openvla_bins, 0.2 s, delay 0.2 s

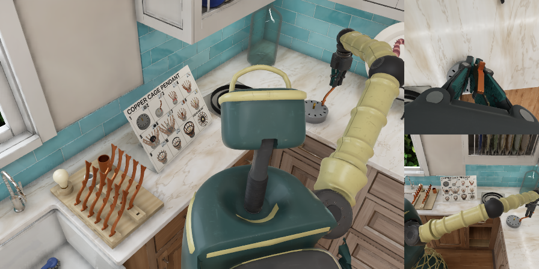R 641 -251 1766, 4 74 68, 44 60 -67, 5. Base. Camera 1143, 1 -75 -66

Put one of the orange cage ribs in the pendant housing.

128 130 130 128 128 128 1 128 128 128
